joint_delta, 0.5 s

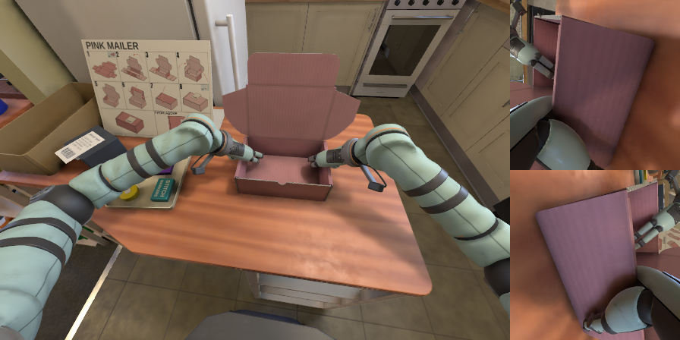R joints 53 43 -31 104 79 -79 -28, 588 -121 824, 54 -12 -83, 4 99 -12, 7, tips 7 37 105, 17 56 103, 3 56 103. L joints 59 50 -42 104 80 -68 -27, 586 118 824, 55 10 -83, -2 99 11, 67, tips 12 -1 105, 18 -80 106, 3 -80 105. Torso joints 158. Base. Head 9 38. Camera 200 13 1264, 61 12 -78, 14 -99 -4

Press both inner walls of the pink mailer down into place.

R486493501489484522472529t505482500i501511502m500510503 L488492499489486518478464t500482500i500518500m500519500 T499 B500500500
